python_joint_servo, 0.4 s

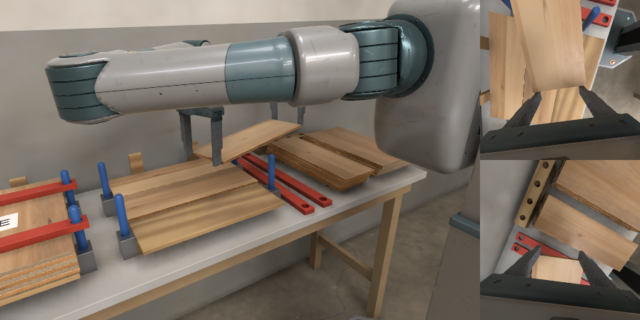R joints 88 19 -89 96 -94 93 -32, 602 -36 189, 2 -5 -100, -94 -34 0, 96. L joints 82 68 -81 127 -92 95 -11, 459 363 188, -2 3 -100, -94 -34 1, 97. Torso joints 682. Base. Camera -303 685 524, 80 -46 -39, -51 -86 -2
right.servo_j([1.539, 0.327, -1.546, 1.678, -1.635, 1.629, -0.567])
right.gripper.move(0.096)
left.servo_j([1.424, 1.190, -1.418, 2.221, -1.601, 1.651, -0.198])
left.gripper.move(0.097)
torso.move(0.682)
base.move(0.000, 0.000, 0.000)

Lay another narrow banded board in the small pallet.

right.servo_j([1.518, 0.174, -1.526, 1.808, -1.616, 1.616, -0.091])
right.gripper.move(0.095)
left.servo_j([1.391, 1.370, -1.385, 2.119, -1.600, 1.599, -0.672])
left.gripper.move(0.096)
